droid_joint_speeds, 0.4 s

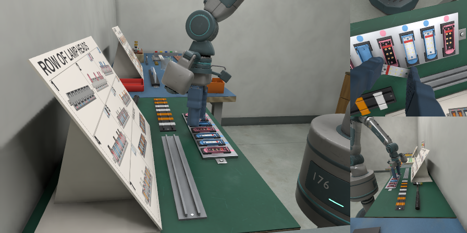R joints 31 24 115 13 39 4, 464 -221 48, 10 11 -99, 71 69 15, 46. Torso joints 76. Base. Camera 783 357 310, -39 -85 -35, -91 40 2

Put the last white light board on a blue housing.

[0.19, -0.06, 0.09, -0.23, -0.19, 1.83, 0.52, 0.000, 0.000, 0.000, 0.000]
